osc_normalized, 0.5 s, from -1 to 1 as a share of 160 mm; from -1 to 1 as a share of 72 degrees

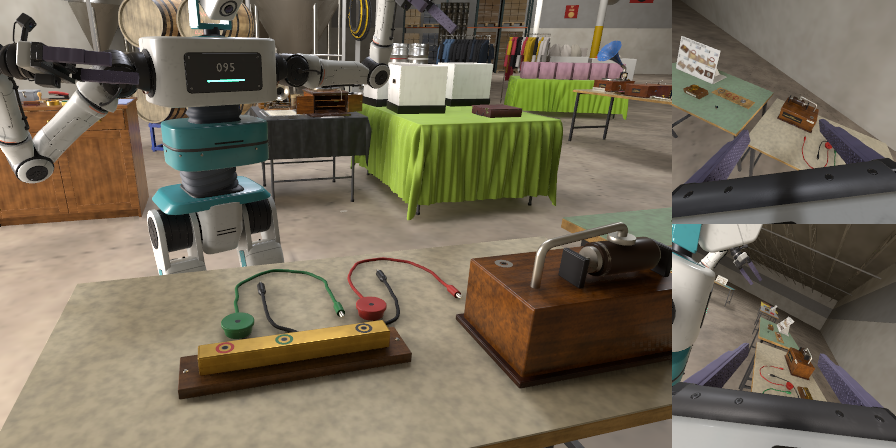R 266 -272 1228, 54 84 -7, 81 -49 31, 128. L 379 496 1349, 86 -10 -49, 9 -93 34, 128. Base. Camera 1344 -472 1280, -77 53 -35, 56 83 1

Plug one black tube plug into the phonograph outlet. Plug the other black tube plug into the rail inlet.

[0.000, 0.000, 0.000, 0.000, 0.000, 0.000, -1.00, 0.000, 0.000, 0.000, 0.000, 0.000, 0.000, -1.00, 0.822, -0.015, -0.029]
